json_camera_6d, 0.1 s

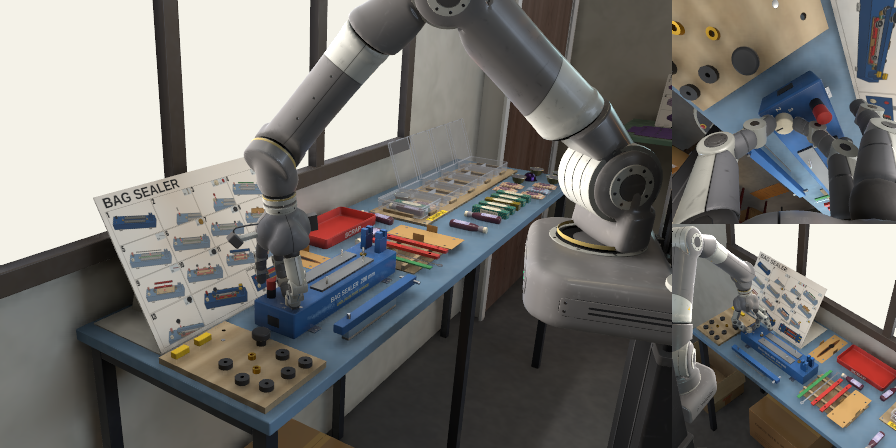R -87 131 1188, 6 90 42, -37 -37 85, 20, tips 0 -22 174, 30 94 176, 0 21 177, -30 94 177. Base. Camera 595, 3 -94 -34
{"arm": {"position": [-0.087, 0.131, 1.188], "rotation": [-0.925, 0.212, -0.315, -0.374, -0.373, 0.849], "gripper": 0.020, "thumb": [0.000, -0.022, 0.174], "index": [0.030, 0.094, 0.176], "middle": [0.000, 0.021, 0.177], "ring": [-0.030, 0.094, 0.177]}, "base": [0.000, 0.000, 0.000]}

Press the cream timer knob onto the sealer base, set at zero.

{"arm": {"position": [-0.086, 0.131, 1.189], "rotation": [-0.925, 0.212, -0.315, -0.374, -0.374, 0.849], "gripper": 0.006, "thumb": [0.000, -0.010, 0.170], "index": [0.030, 0.093, 0.177], "middle": [0.000, -0.001, 0.168], "ring": [-0.030, 0.094, 0.177]}, "base": [0.000, 0.000, 0.000]}
